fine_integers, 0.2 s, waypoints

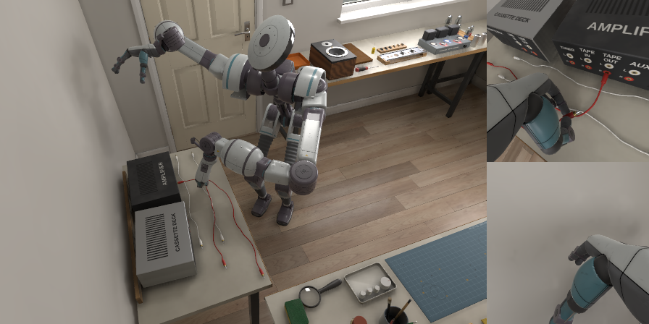R 493 -536 553, 75 -12 -65, 0 -98 19, 119, tips 21 -14 152, 30 130 154, 6 130 155. L 542 -183 57, -39 -16 -91, -91 -6 40, 0, tips 24 -46 132, 28 -69 135, 9 -56 78. Base. Camera 1464 499 1277, -64 -32 -70, -42 91 -4
49348,-53555,55340,27036,1236,12219,11900,2128,-1355,15192,2995,12957,15361,573,13025,15452,54176,-18293,5715,20304,-18411,-2626,0,2425,-4559,13207,2796,-6932,13521,896,-5630,7841,0,0,0

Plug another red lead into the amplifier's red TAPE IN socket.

49342,-53561,55342,27037,1238,12222,11900,2124,-1353,15192,2996,12954,15362,572,13023,15453,54786,-18520,5586,21074,-16271,-3122,0,2732,-6432,12138,3156,-4842,12113,899,-5633,7830,10,-15,-3
